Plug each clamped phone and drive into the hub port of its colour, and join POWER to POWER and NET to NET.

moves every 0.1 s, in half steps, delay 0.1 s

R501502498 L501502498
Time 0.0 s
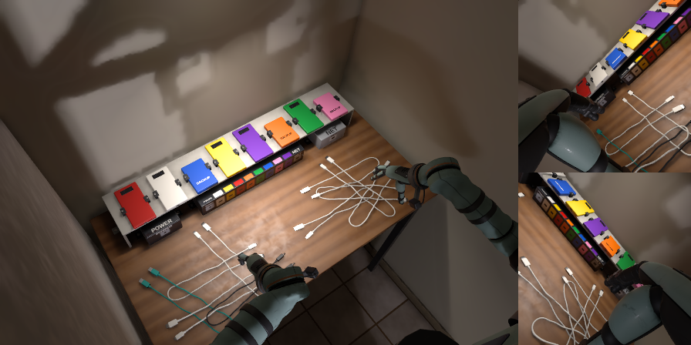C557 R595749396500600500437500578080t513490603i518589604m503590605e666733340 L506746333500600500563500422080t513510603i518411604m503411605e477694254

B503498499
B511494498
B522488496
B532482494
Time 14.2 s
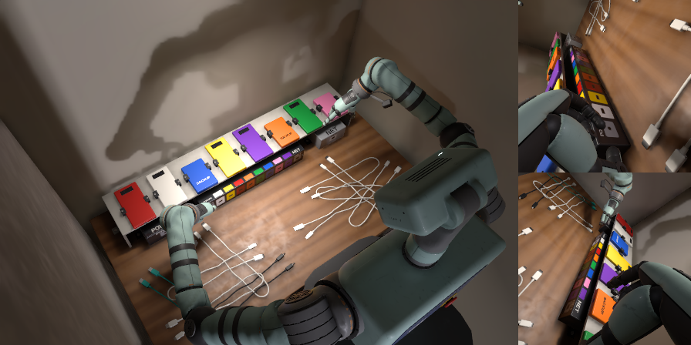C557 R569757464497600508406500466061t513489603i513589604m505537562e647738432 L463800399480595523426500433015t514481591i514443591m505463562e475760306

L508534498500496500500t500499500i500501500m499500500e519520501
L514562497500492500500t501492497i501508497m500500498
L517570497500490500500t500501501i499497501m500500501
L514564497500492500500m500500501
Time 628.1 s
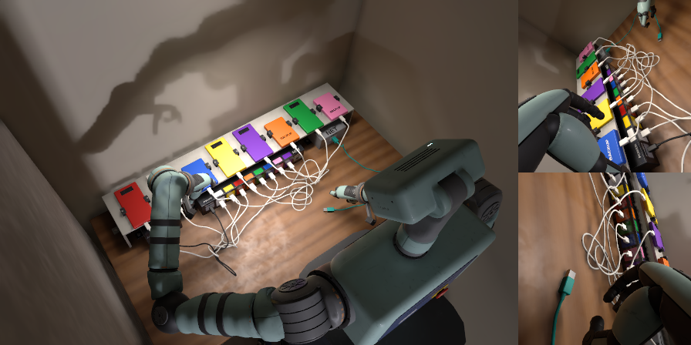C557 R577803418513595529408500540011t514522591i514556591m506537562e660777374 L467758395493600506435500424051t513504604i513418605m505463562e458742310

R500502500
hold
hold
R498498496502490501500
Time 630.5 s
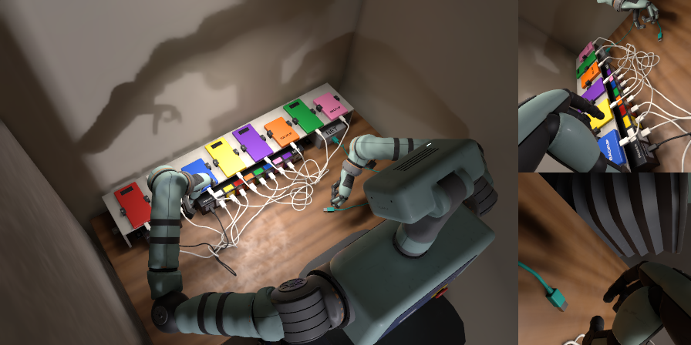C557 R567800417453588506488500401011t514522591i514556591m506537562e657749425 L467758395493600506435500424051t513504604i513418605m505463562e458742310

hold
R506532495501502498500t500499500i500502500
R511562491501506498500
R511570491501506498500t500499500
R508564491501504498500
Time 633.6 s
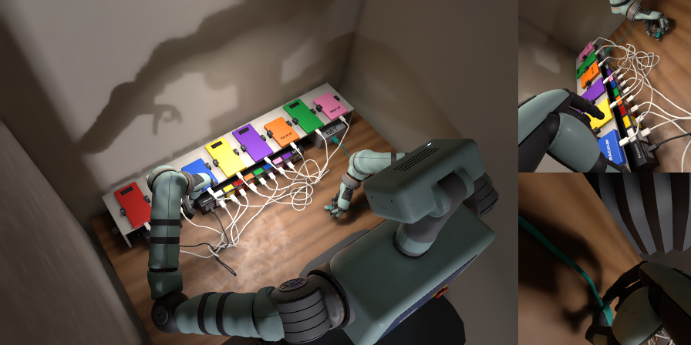C557 R569816416454589508483500401003t515528590i515551591m506537557e657756419 L467758395493600506435500424051t513504604i513418605m505463562e458742310

Rm500500498
Rm500500498
hold
R501500498
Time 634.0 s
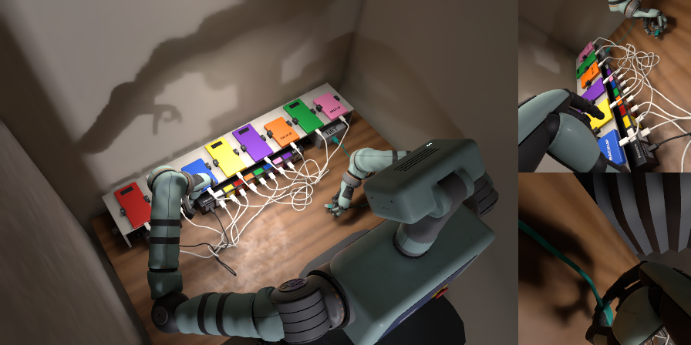C557 R569814416454589508483500401003t515528590i515551591m506537554e658755420 L467758395493600506435500424051t513504604i513418605m505463562e458742310

R499490504500506500500m500501499
R498478513500516500500
R498462528500526500500
R497448539499536502500
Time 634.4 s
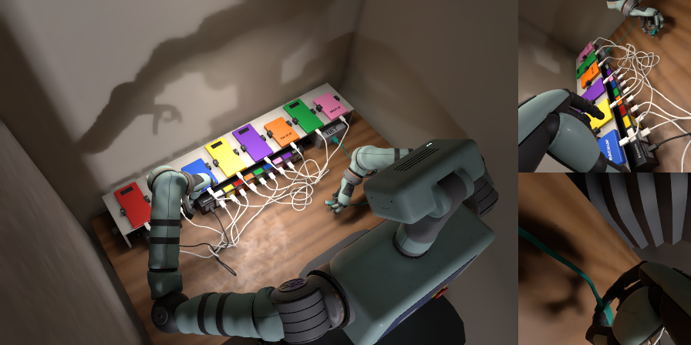C557 R569810418455589512475500403004t515528590i515551591m506538553e659754420 L467758395493600506435500424051t513504604i513418605m505463562e458742310

R493444549501542503500
R491450556502542501500t501510495i502490494
R488460564502542501500t501508496i502490495
R483474568501542503500t501507497i502491496
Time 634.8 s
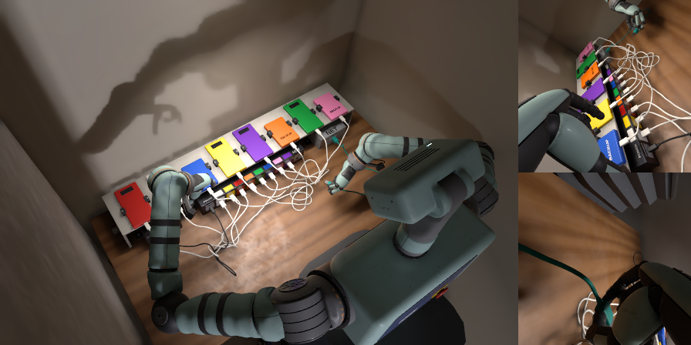C557 R567798431461588525446500416004t515528590i515551591m506538553e663747423 L467758395493600506435500424051t513504604i513418605m505463562e458742310

R478492575499538502500t501510495i502490494
R474508577500534500500t501512494i502488493
R471526575503530499500t501514493i502486491
R468540568502526501500t501515492i503485490
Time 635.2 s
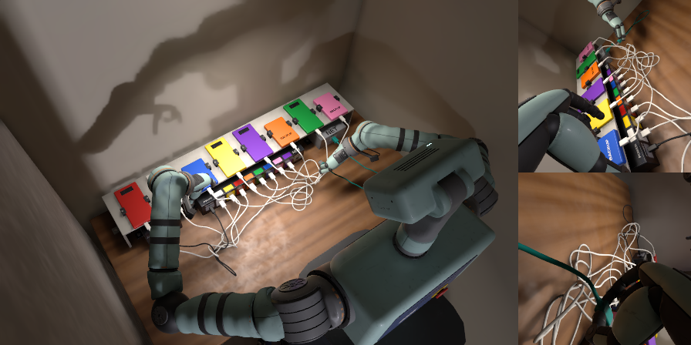C557 R562797448469588535425500434004t515528590i515550591m506538553e660747425 L467758395493600506435500424051t513504604i513418605m505463562e458742310

R473540550502518501500t502517491i504483489
R482536534503510499500t502518490i502483488
R484538520
R483540510
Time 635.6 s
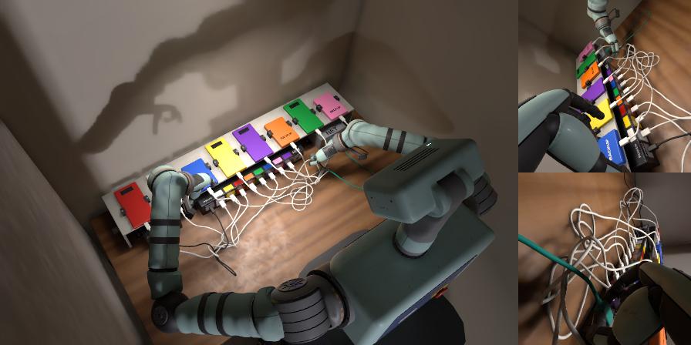C557 R556805459473588539418500443004t514528590i515550592m506538553e651752426 L467758395493600506435500424051t513504604i513418605m505463562e458742310

R482530502
R479518495t502516490i503484489
R477510491t502514493i503486493m500500499
R476506486500502500500t501509496i501490496
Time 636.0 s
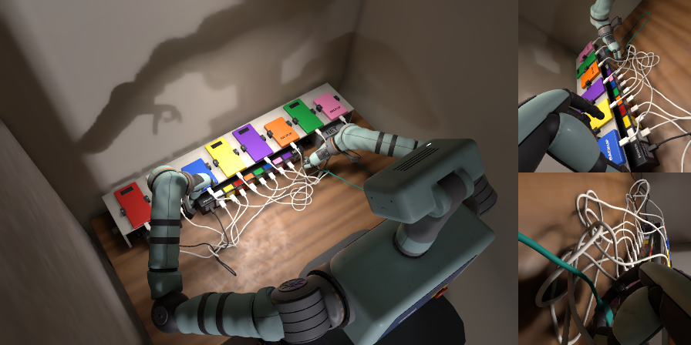C557 R552811459473588539418500443004t514528590i516550592m506538553e645756426 L467758395493600506435500424051t513504604i513418605m505463562e458742310

R479504488i501490495
R482502490t501510495
R490502493
hold
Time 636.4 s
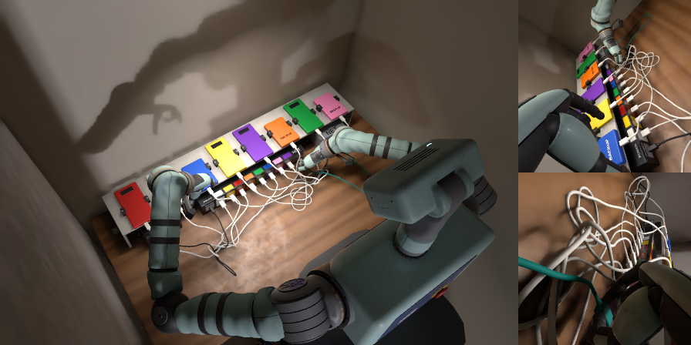C557 R547811457474588539417500444004t514527591i515550592m506538552e641757426 L467758395493600506435500424051t513504604i513418605m505463562e458742310

hold
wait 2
R498500503488496499500
R494498505479494498500
R495498504487496498500
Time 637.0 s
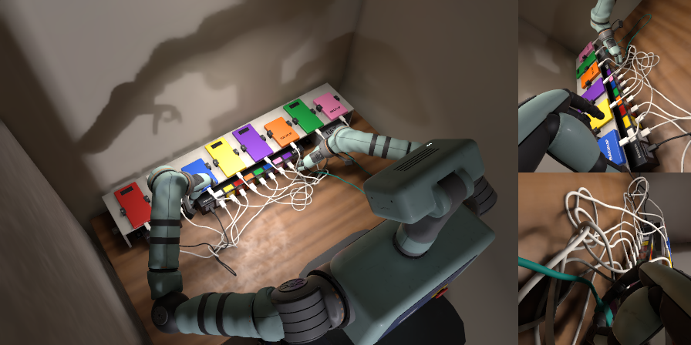C557 R547811457473590536418498443004t514527591i515550592m506538552e640757426 L467758395493600506435500424051t513504604i513418605m505463562e458742310

R500500500496498499500
hold
R501500498
hold
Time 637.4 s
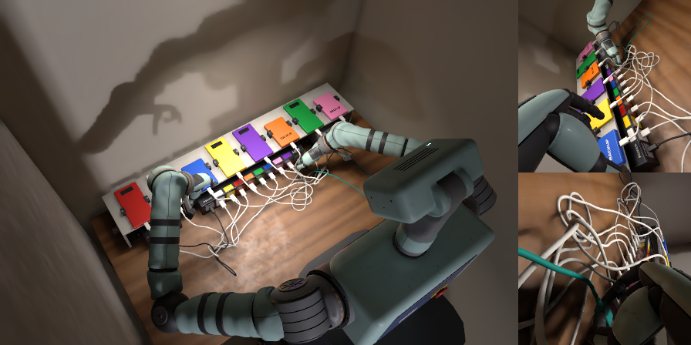C557 R546811457473592529419495441004t514527591i515550592m506538552e638756428 L467758395493600506435500424051t513504604i513418605m505463562e458742310

hold
R500500500
R499500502
R498500503
R498500503
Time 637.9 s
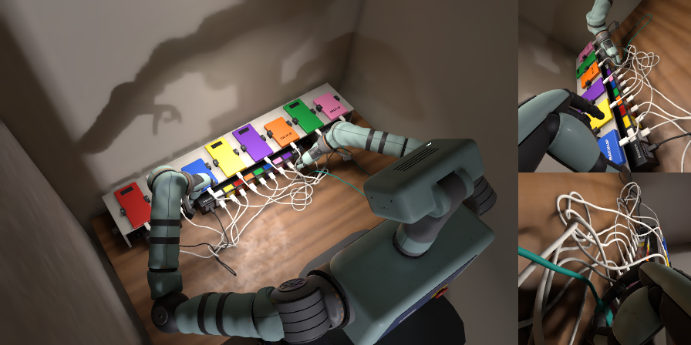C557 R546811458473592529419495442004t514527591i515550592m506538552e638756428 L467758395493600506435500424051t513504604i513418605m505463562e458742310

R497502505
R497502505
R499500504
R499500504t501512494i502488493m500500501
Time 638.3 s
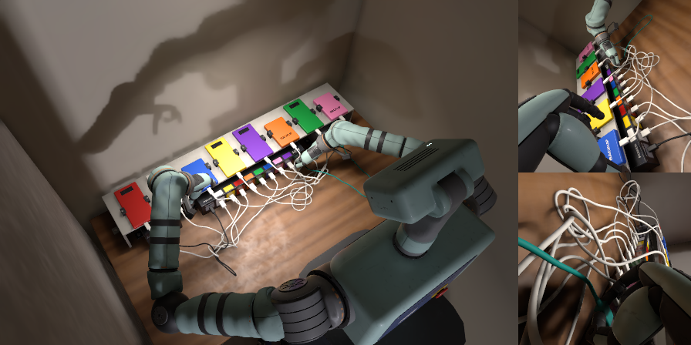C557 R545811459473592529419495441004t515527590i515550592m506538552e636756428 L467758395493600506435500424051t513504604i513418605m505463562e458742310

Rt502514493i503486492
R497502501t502516492i503485491
Rt502518490i504483489
Rt502520489i504482488
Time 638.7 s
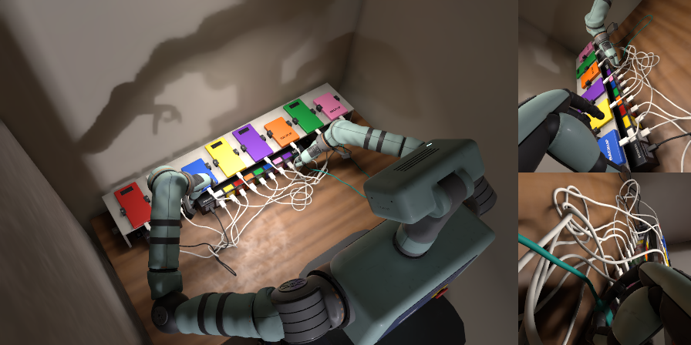C557 R545811459473592529419495441004t515527591i515550592m506538553e636756428 L467758395493600506435500424051t513504604i513418605m505463562e458742310

Rt502521488i504481487
hold
Rt503523485i505478484
R499502502500498500500t504526481i506476480
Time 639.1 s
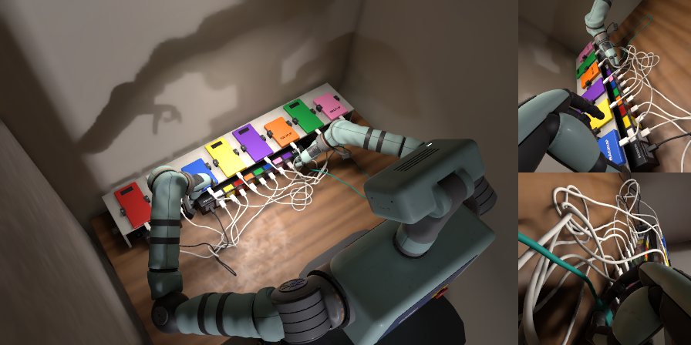C557 R545811459473592529419495441004t515528591i515550592m506538553e636756428 L467758395493600506435500424051t513504604i513418605m505463562e458742310

R498500503500496500500t504527481i506475479
R498500503500496500500
R497502505498496499500t503527480
R495502507498496499500
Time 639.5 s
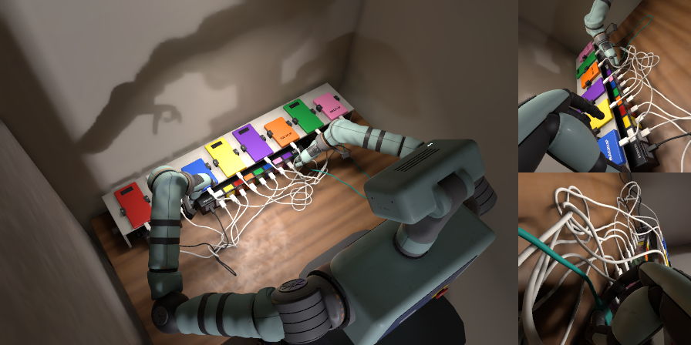C557 R545811460472592529420495440003t516528591i515550593m506538553e635756428 L467758395493600506435500424051t513504604i513418605m505463562e458742310

R497502508500496500500
R496500509500496500500
R495498511500496500500
R493498510
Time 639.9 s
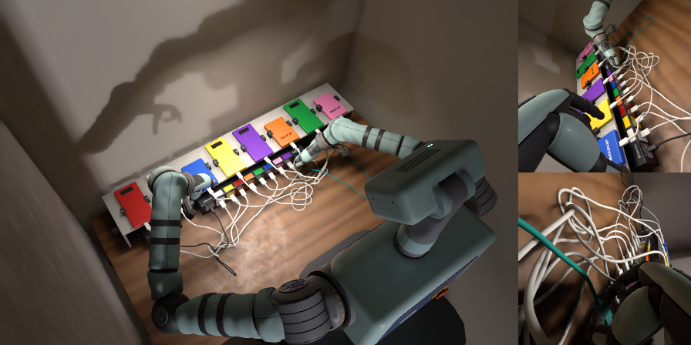C557 R545811460472592528423496437003t516528591i515550593m506538553e634756429 L467758394493600506435500424051t513504604i513418605m505463562e458742310

R490500510
R490502510
R492504512
R493502510
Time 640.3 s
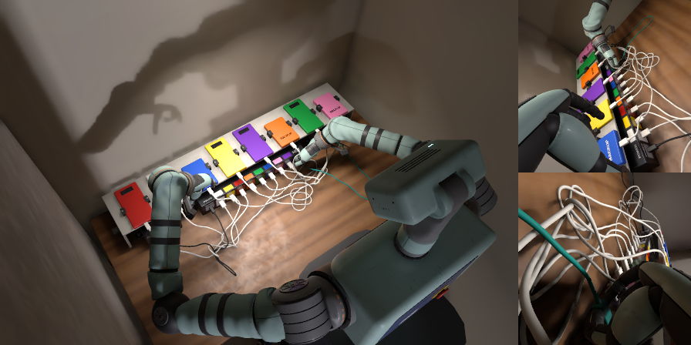C557 R544811461471591528423496436003t517528591i515550593m506538553e632756429 L467757395493600506435500424051t513504604i513418605m505463562e458742310

R495500511
R495500511
hold
hold
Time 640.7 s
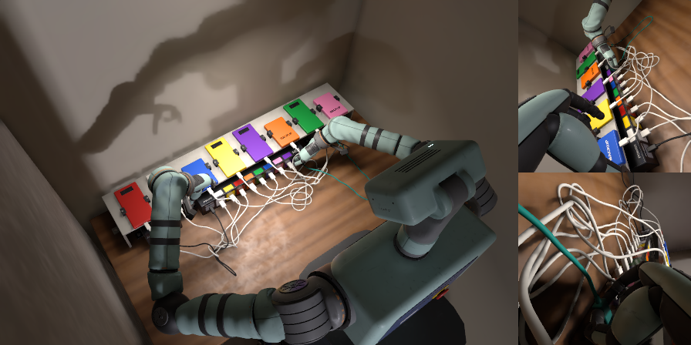C557 R544811461471591528424496436003t517528591i515550593m506538553e632756429 L467757394493600506435500424051t513504604i513418605m505463562e458742310

R495500511
hold
R494500513
R493500514
hold
R494500515
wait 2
R497500512t501525482i505476481
